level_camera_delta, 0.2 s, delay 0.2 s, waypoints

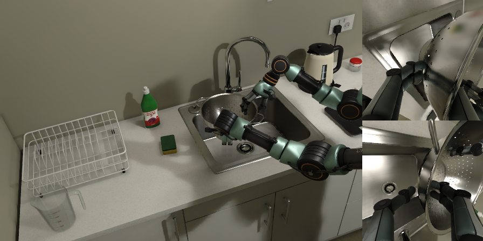R 193 956 1217, -54 82 -19, -78 -57 -25, 29, tips 0 -23 145, 12 23 147, -12 23 147. L 88 980 1097, 6 80 59, 13 -60 79, 0, tips 0 9 145, 12 -5 146, -12 -5 146. Camera 2021, -7 62 78, 99 10 0

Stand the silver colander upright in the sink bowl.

R495518498500500500486t500511496i500490497m500490497 L500499500501500500500t500480489i500515492m500516491
